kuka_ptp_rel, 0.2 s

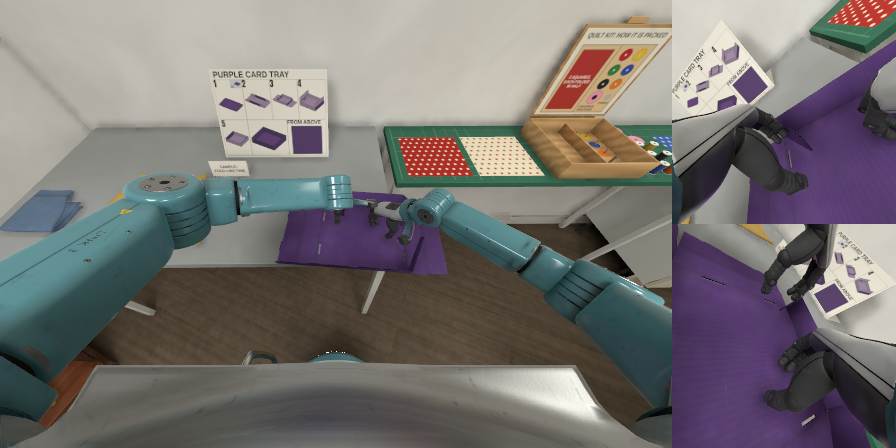R joints 44 35 -60 88 47 -47 6, 511 -141 17, 0 0 -100, 77 63 0, 42, tips 15 19 124, 21 76 125, 4 76 125. L joints 73 6 -98 74 32 -73 93, 549 5 63, 1 0 -100, -98 -19 -1, 63, tips 15 -8 124, 21 -86 125, 4 -86 125. Torso joints 355. Base. Head 0 55. Camera 123 0 601, 57 0 -82, 0 -100 0

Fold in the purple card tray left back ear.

R: GRIP(41.1)
R: SET_thumb({thumb_x -0.3, thumb_y -1.3, thumb_z 0.5})
R: SET_index({index_x 0.0, index_y -0.2, index_z 0.9})
L: GRIP(63.4)
